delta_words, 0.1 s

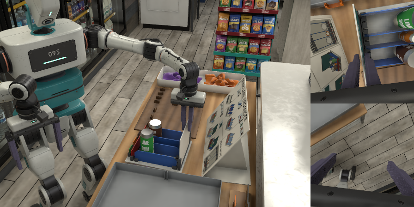R -386 730 845, 0 100 0, -78 0 -62, 128. L 122 820 1122, 0 100 0, -95 0 30, 13. Base. Camera 968, 0 53 85, 100 1 0

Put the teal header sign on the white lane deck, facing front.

R right 0 L up 23 tipaway 0 B500500500
